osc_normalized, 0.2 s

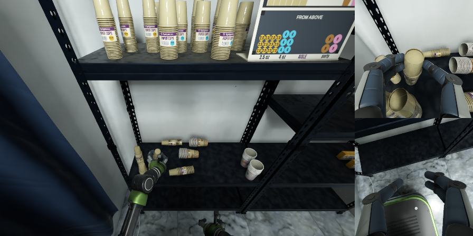R 332 -173 591, 52 -12 -84, -18 -98 3, 44, tips 0 -31 145, 12 30 146, -12 31 146. L 628 122 759, 95 17 -26, 9 -95 -29, 34, tips 0 26 145, 12 -25 146, -12 -26 146. Base. Head 0 38. Camera 117 0 1437, 79 0 -62, 0 -100 0

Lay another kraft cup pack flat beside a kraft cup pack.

[0.000, 0.000, 0.000, 0.000, 0.000, 0.000, 0.30, 0.000, 0.000, 0.000, 0.000, 0.000, 0.000, 0.000, 0.000, 0.000, 0.054, 0.074, -0.006, -0.076, 0.029, 0.127, 0.69, 0.000, 0.000, 0.000, 0.000, 0.000, 0.000, 0.000, 0.000, 0.000, 0.000, 0.000, 0.000, 0.000, 0.000]
